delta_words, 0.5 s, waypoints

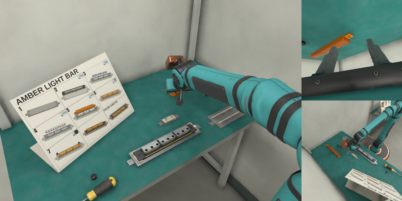R 107 634 853, -8 79 60, -99 0 -13, 63. Camera 732, 0 63 78, 100 1 0

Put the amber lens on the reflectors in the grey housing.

R left 4 down 13 away 64 cw 39
